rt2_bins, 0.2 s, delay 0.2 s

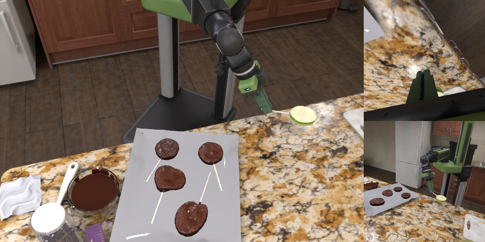R 426 536 93, -14 51 -85, -96 -26 0, 3. Camera 1244 687 867, -60 -33 -73, -48 88 0

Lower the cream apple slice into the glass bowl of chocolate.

0 156 118 128 128 129 101 255
